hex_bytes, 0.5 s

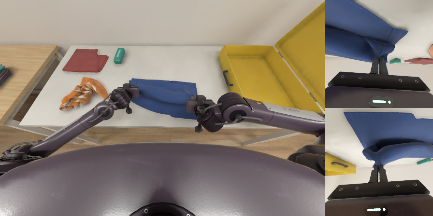R 160 466 300, 0 61 79, -100 0 0, 4. L -178 520 412, 0 61 79, -100 0 0, 3. Base. Head 0 62. Camera 603, 0 88 47, 100 0 0

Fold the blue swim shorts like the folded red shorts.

9927E484781581081AFFF8C37FB81A800800800FE1800800800800800
